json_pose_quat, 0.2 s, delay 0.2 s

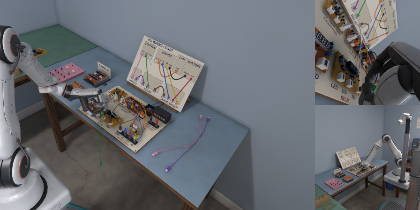R 540 135 889, 10 -63 -77, 93 -21 29, 0, tips 25 54 155, 27 76 154, 9 64 88, -15 62 79, -32 59 72. Base. Camera 25 -544 1719, 62 42 -66, 63 -77 11
{"arm": {"position": [0.540, 0.135, 0.889], "rotation": [0.302, 0.763, 0.551, -0.152], "gripper": 0.000, "thumb": [0.025, 0.054, 0.155], "index": [0.027, 0.076, 0.154], "middle": [0.009, 0.064, 0.088], "ring": [-0.015, 0.062, 0.079], "little": [-0.032, 0.059, 0.072]}, "base": [0.000, 0.000, 0.000]}

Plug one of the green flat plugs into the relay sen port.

{"arm": {"position": [0.479, 0.105, 0.959], "rotation": [0.297, 0.760, 0.545, -0.194], "thumb": [0.028, 0.073, 0.143], "index": [0.030, 0.062, 0.147], "middle": [0.009, 0.065, 0.087], "little": [-0.032, 0.060, 0.071]}}
